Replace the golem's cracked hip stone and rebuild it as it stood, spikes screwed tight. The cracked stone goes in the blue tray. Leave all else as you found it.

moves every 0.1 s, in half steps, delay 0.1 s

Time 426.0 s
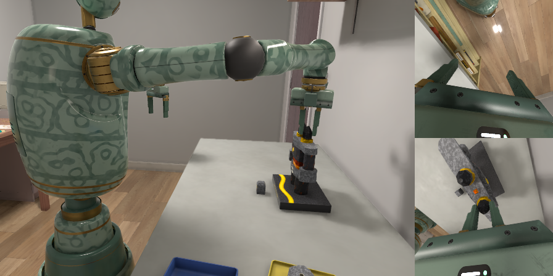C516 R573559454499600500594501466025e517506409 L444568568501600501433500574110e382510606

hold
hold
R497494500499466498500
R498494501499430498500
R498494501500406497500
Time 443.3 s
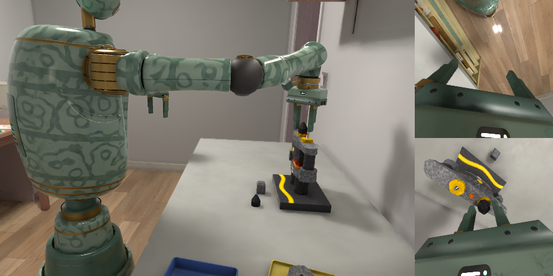C516 R575560471500600500433500574026e520515424 L444568568501600501433500574110e382510606

hold
R500498500500482500500
R500498500500448500493
R499498498500418500500
R499498498498400501500
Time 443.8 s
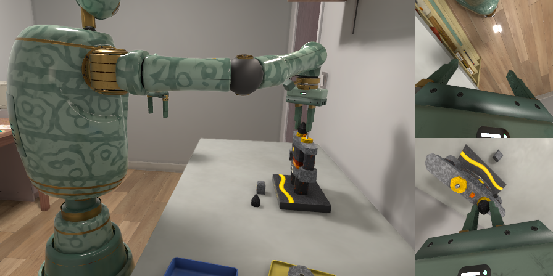C516 R575560471500600501417500556025e520514424 L444568568501600501433500574110e382510606

R499498498497392500500
R499498498499388498500
R499498498499388498504
R499498498499388498500
R497498500499388498500
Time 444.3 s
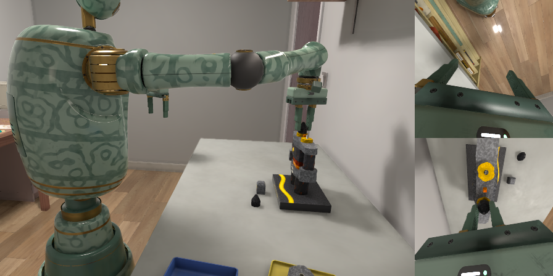C516 R575560471499600501408500462025e520511424 L444568568501600500433500574110e382510606

R498498501499388498500
R498498501499388498500
R499498498499388498500
R499498498499386498500
R499498498500388497500
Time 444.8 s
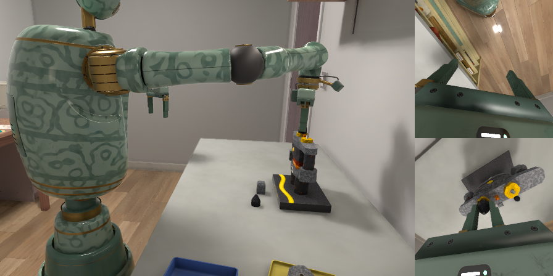C516 R575559471499600500484500401025e520508425 L444568568501600500433500574110e382510606

R499498498500388497500
R497498500499388498500
R497498500499388498500
R497498500499388498500
R499498498499388498500
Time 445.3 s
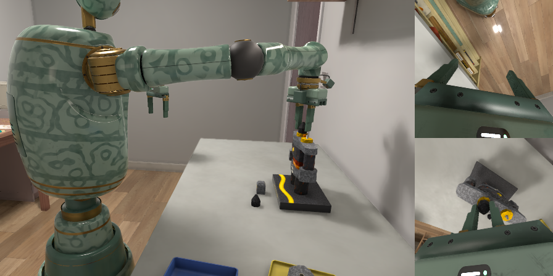C516 R575559471500600500575500434025e520506424 L444568568501600501433500574110e382510606

R499498498499388498500
R499498498499386498500
R499498498499388498500
R499498498499388498500
R499498498499388498500
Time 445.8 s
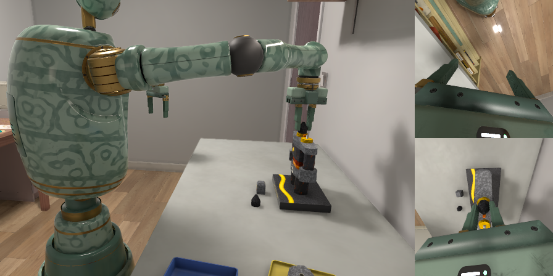C516 R575559471500600500596500530025e520504425 L444568568501600500433500574110e382510606

R499498498500388497500
R499498498502388499500
R499498498502394499500
R499498498502404499500
R497498500502432499500
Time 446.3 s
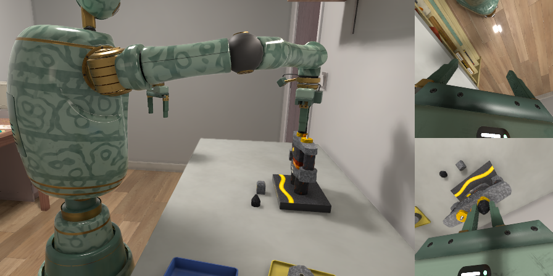C516 R575559471500600500528500596025e519502425 L444568568501600500433500574110e382510606

R497498500502466499500
hold
hold
R499500498500502500513
hold
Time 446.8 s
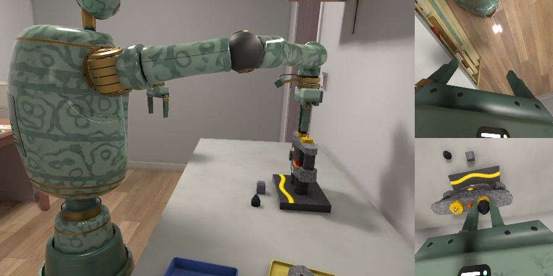C516 R575559471500600500504500600025e519502425 L444568568501600500433500574110e382510606

hold
R500498500
R500498500502506499500
R500498500502534499500
R499498498500568500500
